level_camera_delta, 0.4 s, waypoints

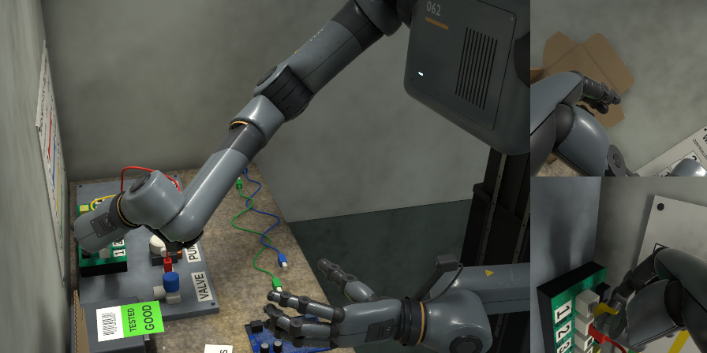R -293 695 1015, -24 52 82, -85 30 -44, 1, tips 29 33 123, 24 57 124, 6 44 66, -13 41 59. L 62 570 718, -78 -8 62, 62 4 78, 96, tips 17 13 122, 29 -106 123, 6 -107 125, -18 -107 121. Base. Camera 788, 1 49 87, 100 -2 0

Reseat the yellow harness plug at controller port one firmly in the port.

R500515506500500500499t501528488i498475487m500500501r500500501 L499501500 B500500500
